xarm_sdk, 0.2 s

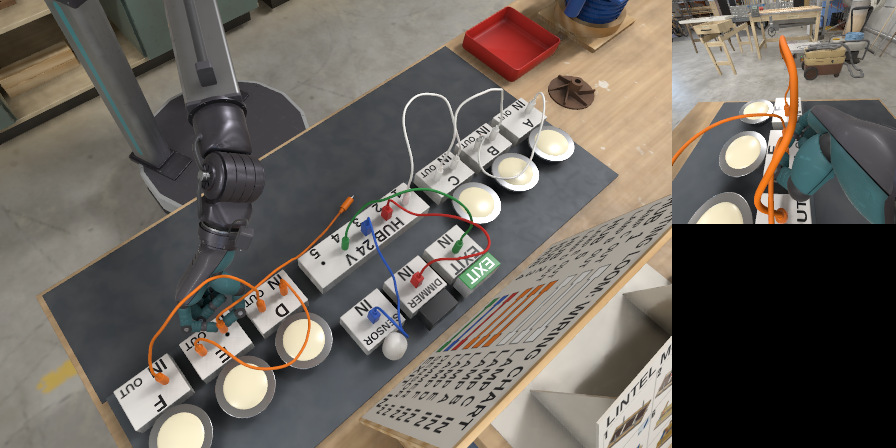R 609 -657 74, 57 -28 -77, -59 -80 -14, 0, tips 18 38 104, 19 59 103, 7 32 71, -8 29 67, -17 29 62. Base. Camera 847 -764 769, -22 43 -87, 88 48 1
arm.set_servo_cartesian([608.5, -656.8, 74.1, -169.5, -38.2, -43.0])
arm.set_gripper_position(0)
arm.move_thumb(17.7, 37.6, 103.6)
arm.move_index(19.3, 58.9, 103.1)
arm.move_middle(6.8, 32.3, 71.3)
arm.move_ring(-7.5, 28.5, 66.6)
arm.move_little(-17.3, 29.1, 61.6)
base.move(0.0, 0.0, 0.0)

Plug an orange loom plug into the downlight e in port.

arm.set_servo_cartesian([609.2, -657.0, 72.0, -169.5, -38.2, -43.0])
arm.move_thumb(20.2, 53.6, 92.5)
arm.move_index(22.2, 45.0, 93.4)
arm.move_middle(6.8, 32.5, 71.4)
arm.move_ring(-8.2, 28.5, 64.5)
arm.move_little(-15.7, 29.7, 63.6)
base.move(0.0, 0.1, 0.0)
